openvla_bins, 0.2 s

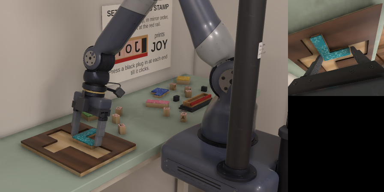R -165 116 1083, -18 97 13, 76 22 -61, 88. Camera 496, 1 -95 -32

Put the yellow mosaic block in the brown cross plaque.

128 126 128 128 128 128 225
